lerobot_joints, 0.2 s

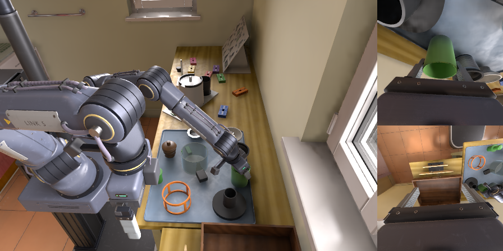R joints 46 7 37 71 -24 99 -14, 389 -420 478, 0 0 -100, 0 100 0, 110. L joints -35 81 -25 56 -22 45 77, 650 0 80, 35 25 -90, -57 82 0, 74. Torso joints 575. Base. Camera 519 -694 909, -8 76 -65, 100 7 -5
{"right_j1.pos": 46.0, "right_j2.pos": 6.9, "right_j3.pos": 37.2, "right_j4.pos": 70.7, "right_j5.pos": -24.2, "right_j6.pos": 99.5, "right_j7.pos": -14.0, "right_grip.pos": 100, "left_j1.pos": -34.7, "left_j2.pos": 80.6, "left_j3.pos": -25.5, "left_j4.pos": 56.0, "left_j5.pos": -21.7, "left_j6.pos": 44.7, "left_j7.pos": 77.4, "left_grip.pos": 67, "t1.pos": 574.9, "forward.pos": 0.0, "left.pos": 0.0, "turn_left.pos": 0.0}

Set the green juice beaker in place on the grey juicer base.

{"right_j1.pos": 46.0, "right_j2.pos": 6.9, "right_j3.pos": 37.2, "right_j4.pos": 70.8, "right_j5.pos": -24.2, "right_j6.pos": 99.5, "right_j7.pos": -14.1, "right_grip.pos": 100, "left_j1.pos": -35.1, "left_j2.pos": 79.0, "left_j3.pos": -25.4, "left_j4.pos": 56.7, "left_j5.pos": -21.6, "left_j6.pos": 45.7, "left_j7.pos": 76.8, "left_grip.pos": 59, "t1.pos": 575.0, "forward.pos": -0.1, "left.pos": 0.2, "turn_left.pos": 0.0}
